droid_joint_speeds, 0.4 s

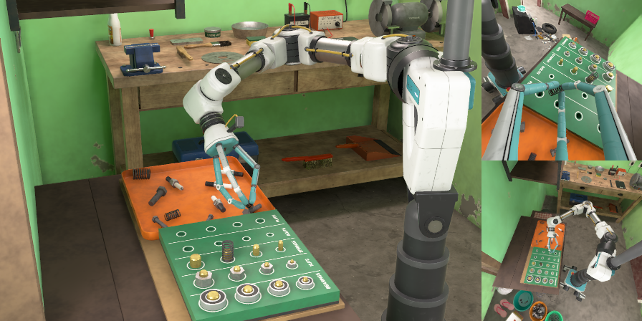R joints 87 50 -91 111 133 -63 26, 427 -5 111, -39 69 -62, 90 42 -10, 9, tips 0 -13 198, 4 3 196, -12 7 199. Torso joints 359. Base. Camera 401 1334 825, 3 -91 -41, -100 -3 -1

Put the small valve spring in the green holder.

[-0.36, -0.06, 0.18, 0.04, 0.24, 0.20, -0.73, 1.00, 0.000, 0.000, 0.000, -0.002, 0.003, 0.001, 0.000, 0.000, 0.000, -0.002, 0.000, 0.000, 0.000]
